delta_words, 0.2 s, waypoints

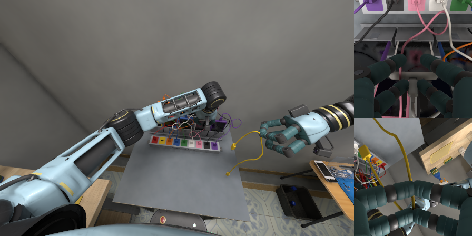R 233 295 173, -80 60 -6, -31 -50 -81, 0, tips 19 -3 107, 19 5 108, -19 5 108, -19 -5 108. L 133 453 388, 6 95 30, -99 2 13, 16, tips 19 16 131, 19 -16 131, -19 -12 130, -19 12 130. Base. Camera 624, 0 74 67, 100 0 0

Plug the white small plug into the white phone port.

R right 1 away 1t500516483i500477471m500477470r500524470 L right 1 up 1 away 2 open 5t500503500i500497500m500490501r500510501
